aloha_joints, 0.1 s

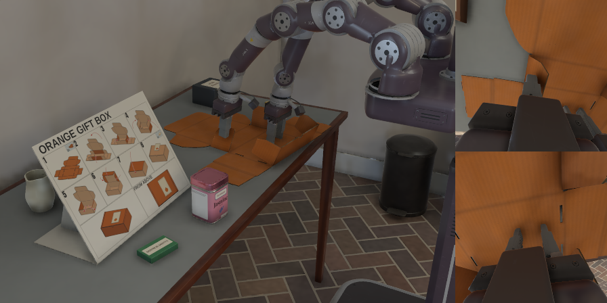R joints -20 60 28 71 -11 15 38, 481 -45 796, 11 -1 -99, -12 -99 0, 40. L joints -10 68 22 49 -1 34 4, 596 94 838, 14 -2 -99, -12 -99 0, 0. Torso joints 789. Base. Camera -267 1573 1579, 45 -78 -43, -87 -50 0
[-0.179, 1.188, 0.378, 0.848, -0.016, 0.585, 0.070, 0.00, -0.353, 1.051, 0.494, 1.248, -0.186, 0.256, 0.655, 0.43, 0.789, 0.000, 0.000, 0.000]

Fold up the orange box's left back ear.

[-0.207, 1.279, 0.348, 0.782, -0.003, 0.592, 0.088, 0.00, -0.352, 1.075, 0.497, 1.234, -0.185, 0.240, 0.652, 0.43, 0.789, 0.000, 0.000, 0.000]
